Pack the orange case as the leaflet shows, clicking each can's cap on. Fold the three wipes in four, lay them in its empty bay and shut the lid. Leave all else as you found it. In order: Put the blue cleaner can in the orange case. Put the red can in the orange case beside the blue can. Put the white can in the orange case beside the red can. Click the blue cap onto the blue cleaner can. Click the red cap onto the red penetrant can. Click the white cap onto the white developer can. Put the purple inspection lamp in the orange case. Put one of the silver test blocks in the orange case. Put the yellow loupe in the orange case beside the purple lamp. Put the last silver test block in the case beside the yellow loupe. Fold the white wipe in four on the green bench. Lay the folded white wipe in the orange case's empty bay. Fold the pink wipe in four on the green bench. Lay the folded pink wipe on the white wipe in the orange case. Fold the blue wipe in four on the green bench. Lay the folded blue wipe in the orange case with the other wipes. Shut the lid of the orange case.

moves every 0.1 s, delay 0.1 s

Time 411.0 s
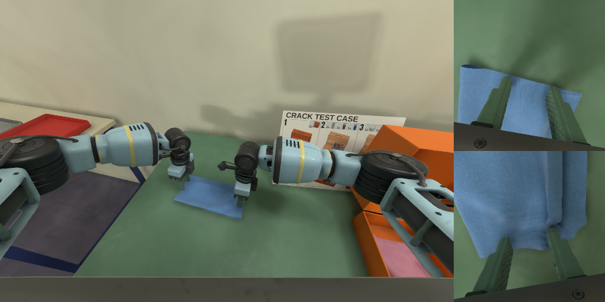C544 R517638321497599487526514596040e586569298 L458636338496599487526514596040e404558298 E500544

R497495509504500499500e495492503 L503496507503499499500
R497498512505500498503 L504499509505500498500
R497500513505500499500 L504500510506500498500
R496501513505500499500 L503501509505500499500
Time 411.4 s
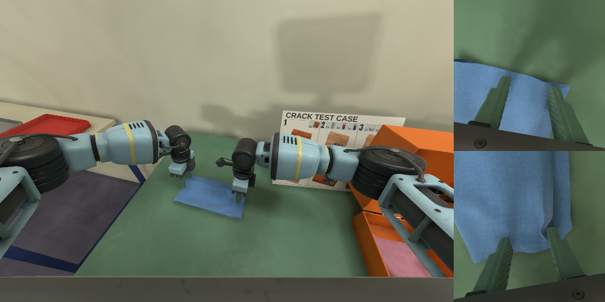C544 R516637326499600493526507596040e584566299 L459635342498600493525507597043e404557298 E500544

R497502511505500499500 L503502508504500499500
R498504508504500499500 L502505506503500499500
R499506504 L501506503
R499506502 L500505501
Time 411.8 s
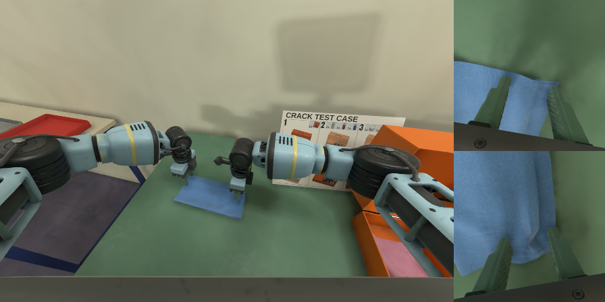C544 R515638329500600498526502597043e582566300 L460637345499600497525503597043e405558298 E500544

R500504500
L500501500
hold
hold
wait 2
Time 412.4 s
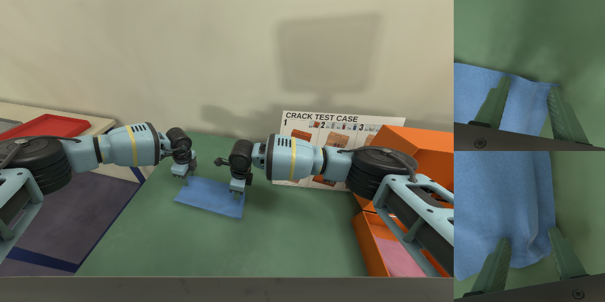C544 R515639330500600498526501597043e582567300 L460638345499600498525502597043e405559298 E500544

R500502500 L500501500501501500500
R499503500 L501502500
R499504500501500500500 L501502500
R499504501 L501503500
hold
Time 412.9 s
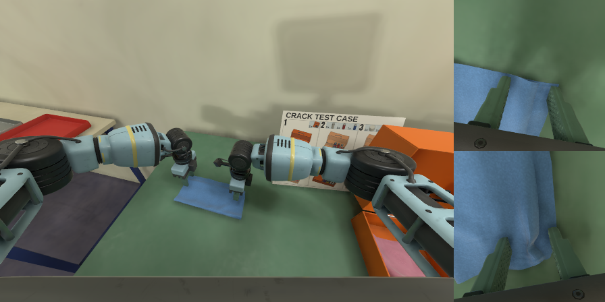C544 R514640330500600499526501597043e581568300 L460638345499600499526501597043e405559298 E500544

L500503500500500500500
hold
hold
R501502501500500501497 L500502501500500500497
R501502502500500501495
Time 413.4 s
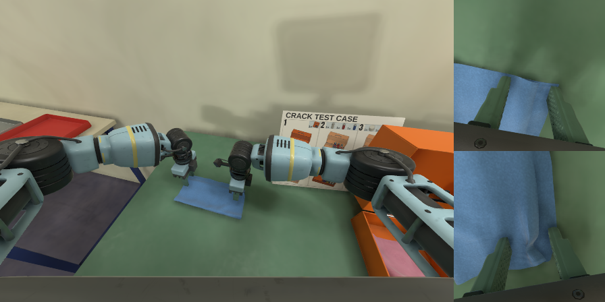C544 R514640330500600499526501597040e582568300 L461638346499600499526501597040e405559298 E500544

L500503502500500500497
R501503502500500500496 L500503502
R501503503 L500503502500500500497
R501503503500500500497 L501503502
